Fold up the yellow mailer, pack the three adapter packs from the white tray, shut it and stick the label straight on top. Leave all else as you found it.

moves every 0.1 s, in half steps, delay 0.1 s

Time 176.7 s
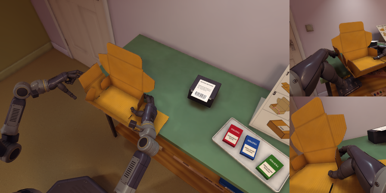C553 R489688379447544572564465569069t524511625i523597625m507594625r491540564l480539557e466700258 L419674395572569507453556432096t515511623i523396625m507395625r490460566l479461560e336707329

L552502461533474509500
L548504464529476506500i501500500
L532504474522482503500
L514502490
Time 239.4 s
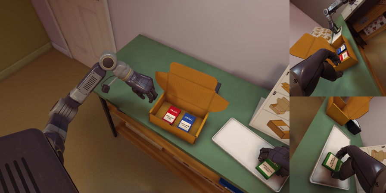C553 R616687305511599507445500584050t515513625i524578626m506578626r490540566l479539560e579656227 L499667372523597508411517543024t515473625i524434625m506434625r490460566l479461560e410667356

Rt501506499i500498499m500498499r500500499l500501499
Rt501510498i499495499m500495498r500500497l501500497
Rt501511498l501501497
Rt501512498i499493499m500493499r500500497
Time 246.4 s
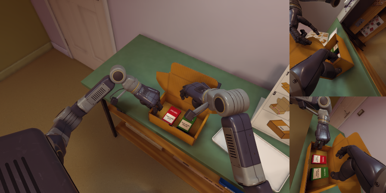C553 R541650353501599516456486589056t515511624i524582625m506582625r490540566l478539559e574643259 L507682367528596507417521551003t514462624i528445625m506443625r490459557l479459552e413676351

Lt507462479r500499499l500499499
hold
L498498498
B499503500
B498512500
Li492518491r500499500 B496526500
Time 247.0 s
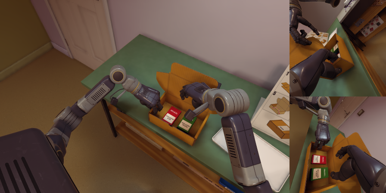C553 R541651353501599516456486589056t515511624i524582625m506582625r490540566l478539559e574643259 L507682367528596507417521552003t515462624i528445625m506443625r490458556l478459551e413676351

R492498503 B495538501
B493548501
B492556501
B491561501
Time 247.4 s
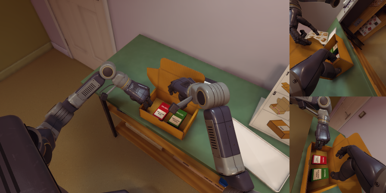C553 R527650360501599516456486589056t515511624i524582625m506582625r490540566l478539559e560643267 L493682374528596507417521552003t513462624i521444625m505443626r490457556l478459551e399676358

B491561501
B491559501
B491554501
B493547501
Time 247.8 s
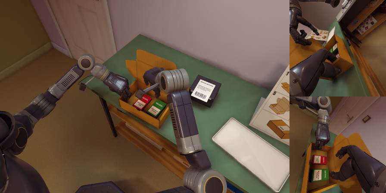C553 R502650374501599516456486589056t515511624i524582625m506582625r490540566l478539559e537643280 L469682387528596507417521551003t513462624i521444625m505443626r490457556l478459551e375676371

B495537501
B496525500
B498512500
hold
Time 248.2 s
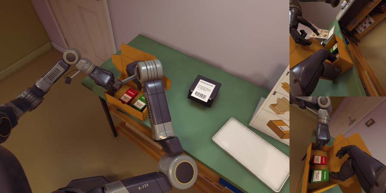C553 R487651382502599516456487589056t515511624i524582625m506582625r490540566l478539559e522643289 L453682396529596507417521551003t513462624i521444625m505443626r490457556l478459551e360676379

hold
hold
hold
hold
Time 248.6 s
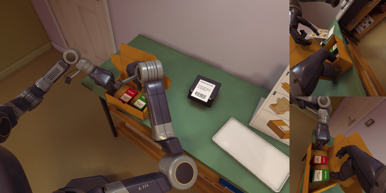C553 R488651382501599516456486589056t515511624i524582625m506582625r490540566l478539559e521643289 L454682395528596507417521551003t513462624i521444625m505443626r490457556l478459551e360676379

hold
hold
hold
L511498506500504500500
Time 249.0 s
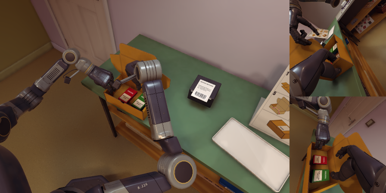C553 R487651382501599516456486589056t515511624i524582625m506582625r490540566l478539559e521643289 L453682396528596507417521551003t513462624i521444625m505443626r490457556l478459551e359676379

L520498513500508500500
L524498516500510500500
L522498515500510500500
L515498508
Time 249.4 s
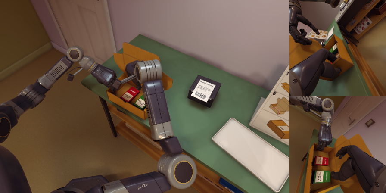C553 R487651382501599516456486589056t515511624i524582625m506582625r490540566l478539559e521643289 L457682398528596505419521555003t513462624i521444625m505443626r490457556l478459551e363673382

L504498501
hold
hold
R505472507502524502500t500504500i500496500m500496500
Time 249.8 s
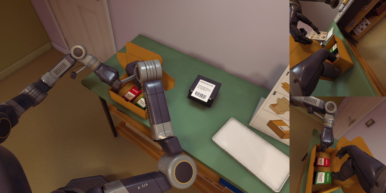C553 R487651382501599516456486589056t515511624i524582625m506582625r490540566l478539559e521643289 L459682399528596505421521557003t513462624i521444625m505443626r490457556l478459551e365672383

R514444516501548506500t500505500i500495500m500495500
R515426522503560507500t500505500i500495500m500495500
R519424525503564507500t500504500i500495500m500495500
R518426529503568507500t500504500i500495500m500495500e480424529
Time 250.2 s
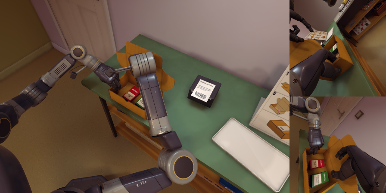C553 R489641385503599516484484597047t515516624i524577625m506578625r490540566l478539559e520635291 L459682399528596505421521557003t513462624i521444625m505443626r490457556l478459551e365672383

R518430533503568507500t500504500i500495500m500495500e468420538
R517436539503564505500t500504500i500495500m500495500e455428548
R516448545502558502500t500504500i500495500m500495500e444436553
R516464545502546500500t500504500i500495500m500495500
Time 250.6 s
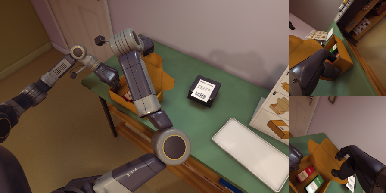C553 R494626393506599516533483593036t515520624i524571625m506571625r490540566l478539559e514618300 L459682399528596505421521557003t513462624i521444625m505443626r490457556l478459551e365672383

R516480541502534500500t500504500i500495500m500495500
R516502531500518500500t500505500i500495500m500495500
R513518520t500505500i500495500m500495500
R509530507t500505500i500495500m500495500 Lt508463480m499520488
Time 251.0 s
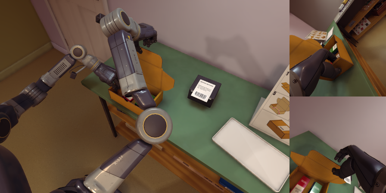C553 R498622403510599514557483581023t515526625i524564625m506564625r490540566l478539559e503612309 L458682400528596505421521557003t513462624i521444625m505443626r490457556l478459551e365672383

R504534499t500505500i500495500m500495500
R501520496t500505500i500495500m500495500
Rt500505500i500495500m500495500
Rt500505500i500495500m500495500
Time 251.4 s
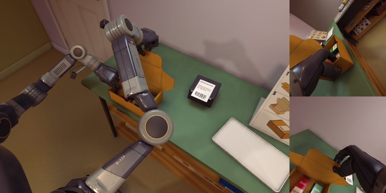C553 R499627404510599514557483581013t515531625i524559625m506559625r490540566l478539559e505615308 L459682400528596505420521557004t515462624i521444625m508443625r490457556l478459551e365672383

Rt500505500i500495500m500495500 Lt506463480m497521488
Rt500505500i500495500m500495500
R499500496504500499500t500506500
R490502482516500488500t500502499m500499499
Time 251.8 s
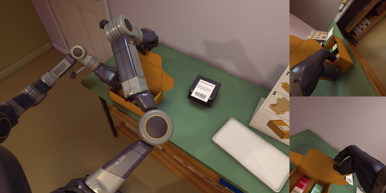C553 R498627404510599514556483581002t515536625i524553626m506553626r490540566l478539559e505615308 L458682399528596505421521557004t514462624i521444625m506443625r490457556l478459551e365672383

R482504469529500478500t500506497i499497498m500497498r500500499l501500499
R477508462538500473500t501510496i498494497m500495497r500500497l501500497e545522454
R475512462543500470500t501512496m500494497e538520457
R477518464543500470500t501511497r500500497l501500497
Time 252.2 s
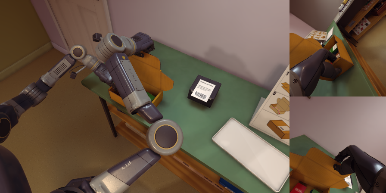C553 R496628400523591533552460575000t515538624i524552625m506553625r490540565l479539558e512619301 L458682399528596505421521557004t514462624i521444625m505443625r490457556l478459551e365672383

R478522467542500472500t501510497m499494497r500500497
R482528471540500471500t501509497i498493497l500500498
R485534476540500471500i498492497m499492496r500500497l500500498e512536488
R491540480540502471500e507538495
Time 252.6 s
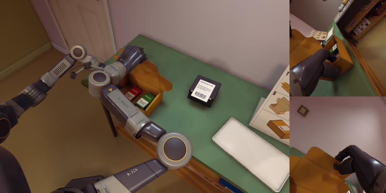C553 R491630393543565563537424553000t515541623i524555626m507554626r490540561l479539555e518626294 L458682399528596505421521557004t514462624i521444625m505443625r490457556l478459551e365672383

R494544487541502469500t501506498i498491497r500501497l500501498e501548504
R495546491541502469500e495550509 Le500498500
R497548493541500469500i498490496r500501498l500501498e490548513 Le500502500
R499548496541500469500e485548518
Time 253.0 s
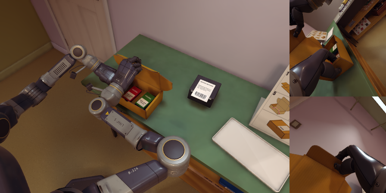C553 R489635390554535577521406529000t516542623i524555626m507555626r490541558l479540553e518633295 L458682399528596505421521557003t514462624i521444625m505443625r490457556l478459551e365672383

R498544498538500471500e480542523
R498530500523500483500t501505499m498490495r499501499l500501499
R500514500507500493500 Lt506464481m500520488
R502504500
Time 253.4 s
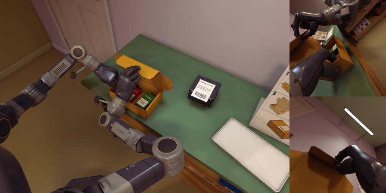C553 R489641390557504582502400503000t515539624i524553625m506553625r490541557l478541551e516641298 L459682399528596505421521557003t514462624i521444625m505444625r490457556l478459551e365672383

R502502500500502500500t501508497i498493497m500493496r500502499
hold
R502504500t501506498i499495498m500495497r500501500
R505512505498500500500t500502500i500498500m499498500r500499500
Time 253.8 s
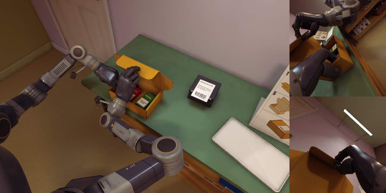C553 R489641390557503582502400502000t515539624i524553625m507553625r490543556l478542551e515642299 L459682399528596505421521557004t514462624i521444625m505443625r490457556l478459551e365672383

R508522511498498500500t500499500i500501500m499500500
R510528514t500497500i500501499m499501499r500499500
R510532512t500496500i499502499m499502499
R509536509t500495500i499502499m500502499
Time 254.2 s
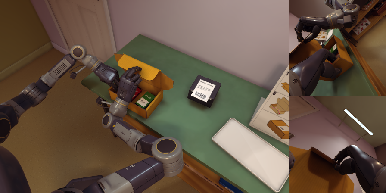C553 R490646392556503583502400502004t515537624i525557626m506557626r490542556l478542551e515644299 L459682399528596505421521557004t514462624i521444625m504443625r490457556l478459551e365672383

R507538507t500490500i500509499m500510499r500500503l501498502
R509536509t500492500i500509499m500509498r500499503l501498505
R510530512i499508499m500505498r500499507l500499504e491510509 Lt505464481
R512528514i498503499m500500498r500499505l500499503
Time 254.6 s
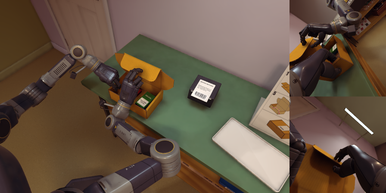C553 R491652393556503583502400502027t515528624i525569625m506571626r490541559l479540554e513648300 L459682399528596505421521557004t514462624i521444625m504443625r490457556l478459551e365672383

R510526514i498499499m500496498r500500504l500500503
R509518509i499497500m500494499r500500502l500500503
R506506503i500496500m500493499r500500502
Ri500496500m500492499r500500502l500500502
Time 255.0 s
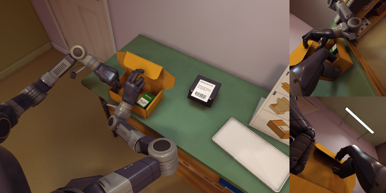C553 R492656396555503583502400502030t515527624i523571625m506573625r490541564l478539557e512649301 L459682399528596505421521557003t513462624i521444625m504443625r490457556l478459551e365672383

Ri500496500m500492498l501500501
Rm500492498l501500501
Rm500493499
Ri501499500m500494499
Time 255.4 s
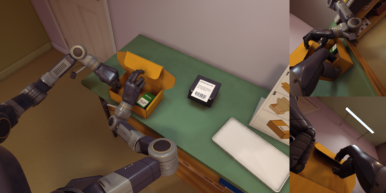C553 R492656396555503583502400503025t515527624i523566625m506568625r490541566l479539559e512649300 L459682399528596505421521557003t513462624i521444625m504443625r490457556l478459551e365672383

Ri501500500
hold
Lt504469485i499519491m501517490
R495482489495502503500m499496499 Lt501486495i500507497m500508496
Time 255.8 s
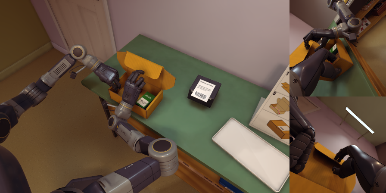C553 R492656396555503583502400503024t515527624i524566625m507566625r490541566l479539559e512649300 L459682399528596505420521557003t513462624i521444625m504443625r490457556l478459551e365672383

R487458476491502507500m499496500 Lt501500500i500499500m501500500
R488438474484500510500m500498500e523456481 Lt501501500i500498500m503498500
R492428483478500515500e521446483 Lt501503500i500497500m501497500
R492426485471500520500m500501500e519444480 Lt500503500i499497500m500496500
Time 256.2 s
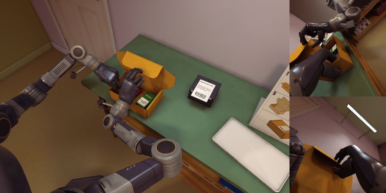C553 R490647392555514582508401512022t515527624i524566625m506562624r490541566l479539559e517641297 L459682399528596505421521557008t513464624i520441625m504441626r490457556l478459551e365672383

R489426480466500523500m500502501e512448484 L500496498t501509500i501491500m501491500r500502503l500501503
R484440473466500523500m500504501e512456486 L503480496502498500500t501508500i502494500m502494500r500503504
R484458467466500523500e508466489 L505458497502494500500t501505500i503496500r500502506l501502506e503486505
R508478461464502529500e514474476 L500440500498488502500t501501500e503470519
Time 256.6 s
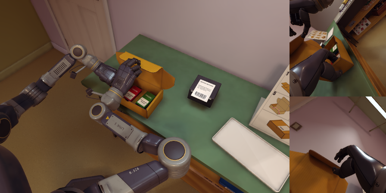C553 R487634387550543575524410536023t515527624i524566625m506565625r490541566l479539559e519631293 L459679399528596506420520556024t514472624i522434625m505434626r490460559l478460554e366670383

R535496454458504536500e522484457 L493432503492484503500l500500503e501460524
R564506450458504540500e530494434 L481436518481474507500r500500502l500500502e500476512
R584512449457504544500e532502418 L467450530470464512500r500500502e488468512
R596516453461498547500e529516411 L462464537462458515500r500500502e486474510
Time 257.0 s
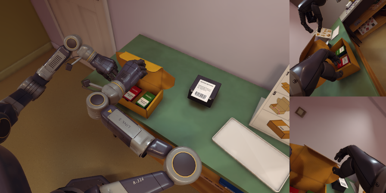C553 R494634378538572558544430556024t515527624i524566625m506566625r490541566l479539559e524629284 L457667401525597502413522544024t515473624i523434625m506434626r490460563l478460558e366665386

R596518461469492550500e522528414 L462470541460456514500r500500502l501500501e480474509
R591522475478484553500 L466476542460456514500
R581522487488474553500 L474476543462456513500
R573522496499470552500 L488474543462454509500
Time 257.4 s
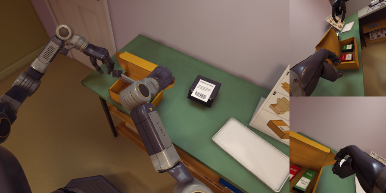C553 R516640369498592538559470575024t515527624i524566625m506566625r490541566l479539559e529638264 L448659410517596476402518502024t515473624i523434625m506434626r490460566l479461559e361658389

R568522504505468553500 L500472544463454507500
R565524511509466552500 L506472545464454501500
R564528519509466550500 L509474548465454493500
R555526526508472540500 L511478550465452487500e496500499
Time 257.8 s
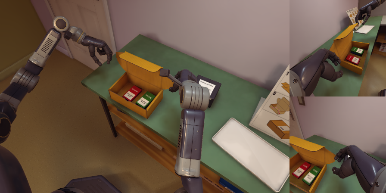C553 R528644371459584536549487586024t515527624i524566625m506566625r490541566l479539559e528648264 L448654419524588459406511468024t515473624i523434625m506434626r490460566l479461559e362655390

R538522530508480529500 L511480548466452485500
R514516532504490515500 L512482542474460486500
R491510535501498504500 L516488533481472489500
R486502524 L526494516489484494500
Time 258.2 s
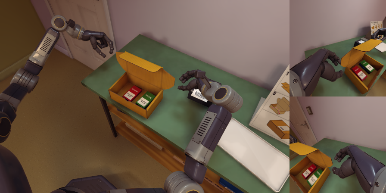C553 R535648377435570531537493593024t515527624i524566625m506566625r490541566l479539559e525649276 L452649429548573452423508436024t515473624i523434625m506434626r490460566l479461559e361656390

L536502501
L529502494
hold
hold
